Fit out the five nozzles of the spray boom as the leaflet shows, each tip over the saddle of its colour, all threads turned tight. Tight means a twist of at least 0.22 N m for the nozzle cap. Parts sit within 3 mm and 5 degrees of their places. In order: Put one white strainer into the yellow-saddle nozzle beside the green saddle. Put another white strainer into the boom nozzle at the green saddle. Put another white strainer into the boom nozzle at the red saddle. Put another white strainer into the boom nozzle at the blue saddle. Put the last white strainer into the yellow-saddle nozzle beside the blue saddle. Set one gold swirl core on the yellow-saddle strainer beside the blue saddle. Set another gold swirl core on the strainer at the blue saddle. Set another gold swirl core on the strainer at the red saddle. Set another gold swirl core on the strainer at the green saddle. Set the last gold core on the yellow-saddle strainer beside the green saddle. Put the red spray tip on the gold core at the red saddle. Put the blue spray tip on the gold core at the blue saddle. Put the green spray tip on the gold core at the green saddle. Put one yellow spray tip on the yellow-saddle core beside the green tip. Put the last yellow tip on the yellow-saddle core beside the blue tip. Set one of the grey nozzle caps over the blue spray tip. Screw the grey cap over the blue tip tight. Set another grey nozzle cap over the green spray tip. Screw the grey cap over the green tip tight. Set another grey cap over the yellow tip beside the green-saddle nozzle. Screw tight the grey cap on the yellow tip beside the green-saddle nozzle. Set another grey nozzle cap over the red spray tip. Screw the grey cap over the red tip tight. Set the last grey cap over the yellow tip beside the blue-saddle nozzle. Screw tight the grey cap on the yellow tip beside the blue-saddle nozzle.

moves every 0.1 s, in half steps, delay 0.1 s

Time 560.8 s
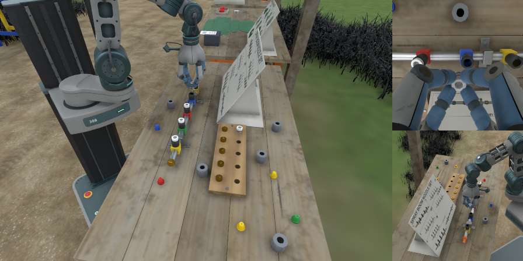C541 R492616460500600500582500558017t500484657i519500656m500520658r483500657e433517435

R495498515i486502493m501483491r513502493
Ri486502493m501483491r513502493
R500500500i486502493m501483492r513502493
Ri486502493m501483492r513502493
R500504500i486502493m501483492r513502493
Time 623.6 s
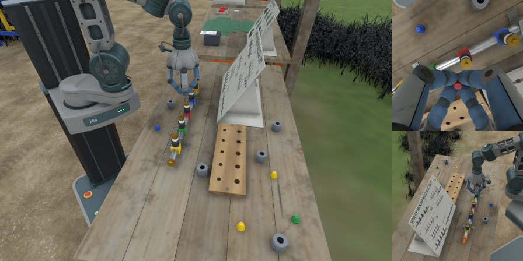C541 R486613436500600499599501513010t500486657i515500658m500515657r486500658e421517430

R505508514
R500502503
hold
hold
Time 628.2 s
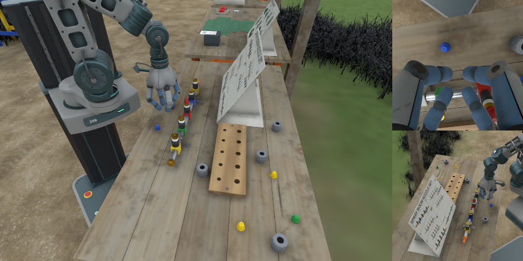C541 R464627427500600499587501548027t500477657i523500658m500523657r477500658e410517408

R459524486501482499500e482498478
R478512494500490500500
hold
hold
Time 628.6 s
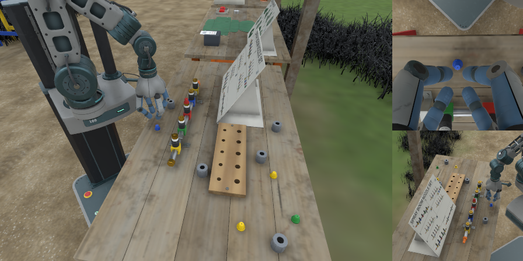C541 R456632424501600500582500558027t500477657i523500658m500523657r477500658e407517405

hold
R501518499
R501540499501500501500
R500558500
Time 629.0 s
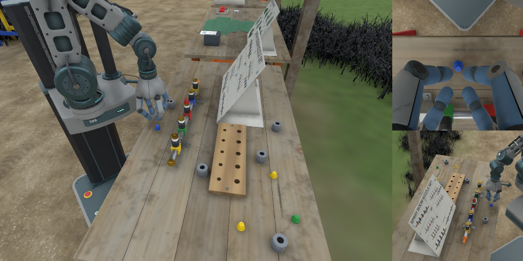C541 R457635424500600500582500558027t500477657i523500658m500523657r477500658e411517406

R501564501e553516516
R500554500e541520511
R497536500e527518508
R500518500e511506503
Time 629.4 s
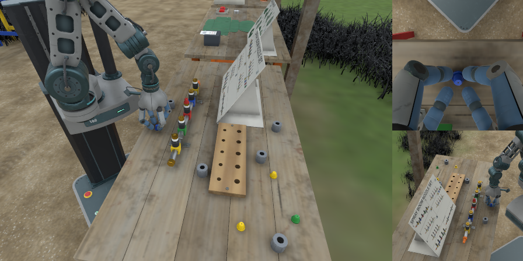C541 R456646424499600500582500558027t500477657i523500658m500523657r477500658e421521409

R501506501e503502503
Re500500500
hold
hold
Rt500505500i494500500m500495500r506500500
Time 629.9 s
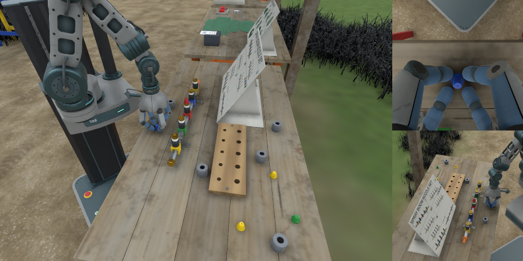C541 R457647424500600500582500558027t500477657i523500658m500523657r477500658e421521410

hold
Rt500505500i494500500m500495500r506500500
Rt500505500i494500500m500495500r506500500
Rt500505500i494500500m500495500r506500500
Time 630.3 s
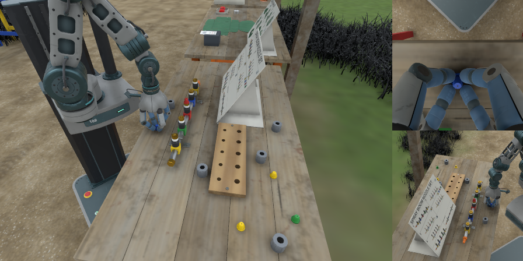C541 R457647424500600500582500558015t500483657i517500658m500517658r483500658e421521410

Rt500505500i494500500m500495500r506500500
Rt500501500i498500499m500499500r502500499
Rt500503498i493500496m500495497r507500496
Rt500506496i489500493m500490494r512500493
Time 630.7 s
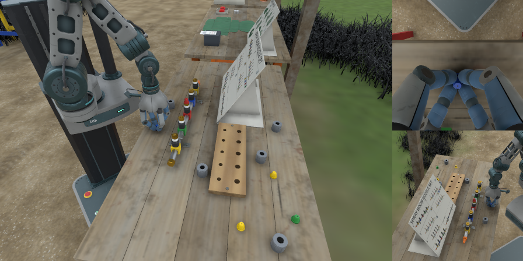C541 R457647424500600500582500558011t500485658i515500658m500515658r485500659e421521409

Rt500509495i486500492m500487493r514500492
R500492500t500508496m500488494
R500480500m500489494e473496492
R505462506e464496488
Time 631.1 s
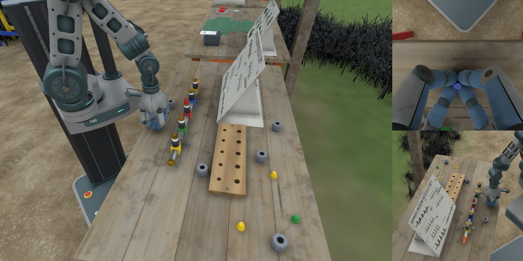C541 R457645424500600500582500558009t500486657i514500658m500514657r486500658e419521409

R512444513e454492486
R526432528
R538430541
R549432552
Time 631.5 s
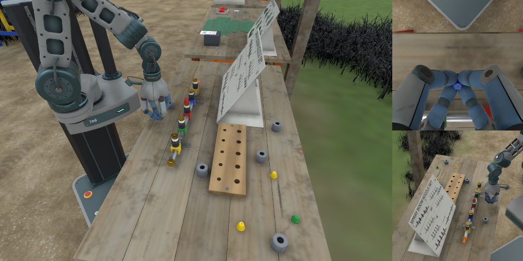C541 R461632429500600500582500558009t500486657i514500658m500514657r486500658e412519407

R556438560
R558444564
R559448565
R560452567
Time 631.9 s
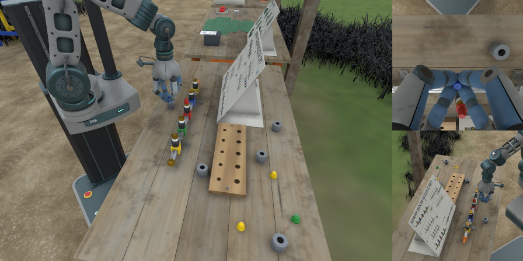C541 R471621440500600500582500558009t500486657i514500658m500514657r486500658e416519410

R562458568
R562468568
R562480568
R554492557
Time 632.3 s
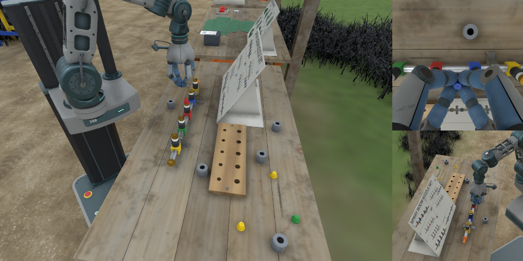C541 R485613456499600500582501558009t500486657i514500658m500514657r486500658e430522419

R540502542
R522506523
R510504510
hold
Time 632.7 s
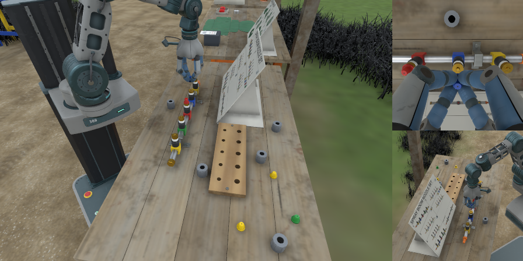C541 R491614462499600500582501558009t500486657i514500658m500514657r486500658e436523424

hold
hold
R497516500
R499534499
R499544499
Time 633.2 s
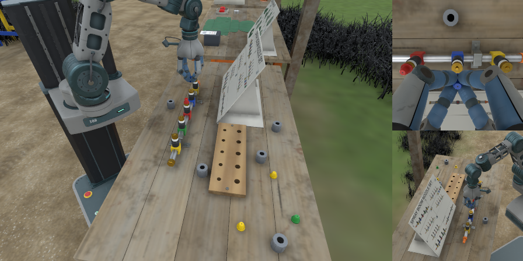C541 R491616462500600500582500558009t500486657i514500658m500514657r486500658e436524425

R500544500
R499534499
R500522500
hold
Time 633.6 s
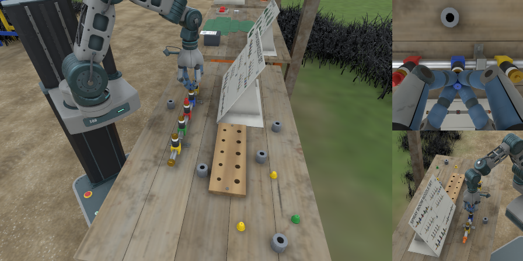C541 R491624462499600500582500558009t500486657i514500658m500514657r486500658e438526426

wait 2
Rt500504498i493500497m500494497r507500497
Rt500499500i501500500m500499500r500500501
Rt500498500i502500500m500502500r498500500
R499502499t500496500i504500500m500504500r496500500
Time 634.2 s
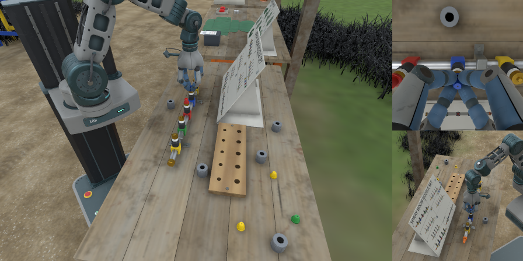C541 R491624462500600500582500558012t500484657i516500658m500515657r485500659e438526426

Rt500492500i508500500m500508500r491500499
Rt500493500
Rt500496500i504500499r495500499
hold
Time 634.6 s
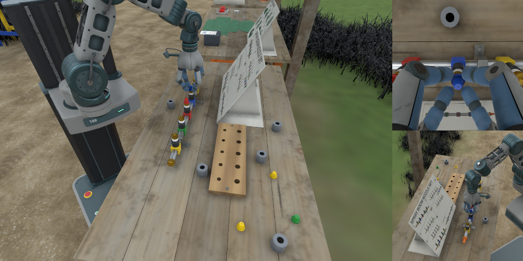C541 R491625462500600500582500558027t500477657i523500658m500523657r477500657e438526426

R500490500
R500472500
R506456489
R517448465
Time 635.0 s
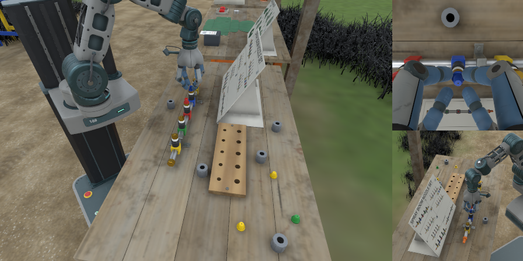C541 R491620462500600500582500558027t500477657i523500657m500523658r477500657e437524425

R529462437
R538488415
R545508402
R545516397
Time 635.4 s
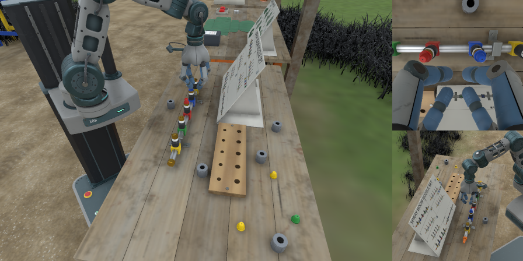C541 R499616446499600500582500558027t500477657i523500657m500523658r477500657e437524418

R544518398
R545520399
R545520399499500499500
R545518399
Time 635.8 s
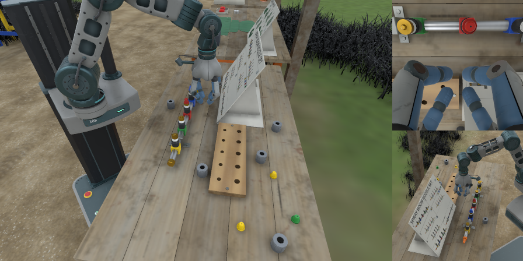C541 R508620425499600500581500558027t500477657i523500657m500523658r477500657e443528412

R544518398
R544518398
R545518399
R545518399
